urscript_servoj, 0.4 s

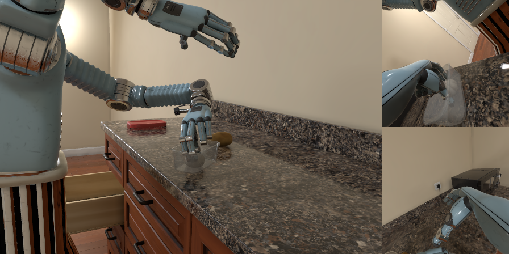R joints -16 147 55 143 -108 75 -5, 446 -129 1235, 57 50 -65, 65 -76 -2, 108, tips 16 23 126, 25 155 127, 7 155 127, -11 156 122, -28 156 103. L joints 59 29 -46 76 113 -80 -91, 444 -79 942, 8 -27 -96, 64 75 -15, 68, tips 16 -47 128, 25 -131 127, 7 -132 128, -9 -63 67, -21 -60 59. Torso joints 412. Camera 46 -848 1182, 44 88 -19, 90 -44 3
servoj([-0.2742, 2.5602, 0.9565, 2.4942, -1.8901, 1.3053, -0.0868]) # right
rq_move(0) # right
set_thumb([0.016, 0.023, 0.126]) # right
set_index([0.025, 0.155, 0.127]) # right
set_middle([0.007, 0.155, 0.127]) # right
set_ring([-0.011, 0.156, 0.122]) # right
set_little([-0.028, 0.156, 0.103]) # right
servoj([1.0238, 0.4982, -0.7944, 1.3213, 1.9700, -1.3980, -1.5858]) # left
rq_move(94) # left
set_thumb([0.016, -0.047, 0.128]) # left
set_index([0.025, -0.131, 0.127]) # left
set_middle([0.007, -0.132, 0.128]) # left
set_ring([-0.009, -0.063, 0.067]) # left
set_little([-0.021, -0.060, 0.059]) # left
set_torso([0.412])

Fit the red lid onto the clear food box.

servoj([-0.2747, 2.5647, 0.9583, 2.4935, -1.8884, 1.3057, -0.0842]) # right
servoj([1.0605, 0.6170, -0.7254, 1.4874, 2.0251, -1.3743, -1.3821]) # left
set_thumb([0.016, -0.046, 0.128]) # left
set_middle([0.007, -0.131, 0.128]) # left
set_ring([-0.009, -0.063, 0.071]) # left
set_little([-0.020, -0.061, 0.063]) # left
